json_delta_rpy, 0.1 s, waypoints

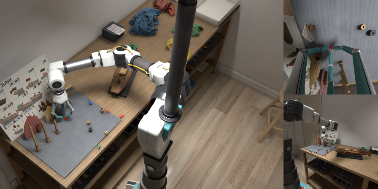R 602 -64 54, 0 0 -100, -66 75 0, 22, tips 0 -18 199, 15 9 199, -15 9 199. Base. Camera -232 734 1524, 27 -59 -76, -89 -46 5

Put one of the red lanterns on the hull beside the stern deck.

{"arm": {"position": {"x": -1.8, "y": -0.9, "z": -26.0}, "rotation": {"roll": -0.1, "pitch": 0.0, "yaw": 0.0}, "thumb": {"thumb_x": 0.0, "thumb_y": 0.5, "thumb_z": 0.1}, "index": {"index_x": 0.3, "index_y": 0.2, "index_z": 0.1}, "middle": {"middle_x": -0.3, "middle_y": 0.1, "middle_z": 0.1}}, "base": {"forward": -0.3, "left": -0.1, "turn_left": 0.0}}
